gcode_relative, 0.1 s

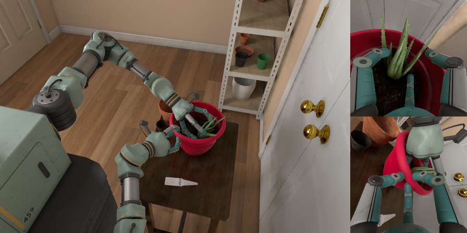R 352 404 814, 40 83 -38, 88 -24 41, 19, tips 0 -19 145, 16 8 145, -15 7 145. L 447 461 802, 80 -34 -49, 11 -72 68, 83, tips 0 49 148, 46 -27 147, -43 -19 148. Camera 503 -182 1564, -17 66 -73, 97 25 0

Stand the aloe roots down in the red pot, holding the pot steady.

T1 G91 G1 X0.0 Y0.0 Z0.0 A0.0 B0.0 C0.0 S4.2
T1 M100 (middle) 0.5 -1.3 -0.9
T2 G91 G1 X-0.4 Y0.8 Z1.0 A0.0 B0.0 C0.0 S125.9
T2 M100 (thumb) 0.0 2.4 -0.1
T2 M100 (index) 1.5 -1.2 0.3
T2 M100 (middle) -0.6 -1.3 -0.1
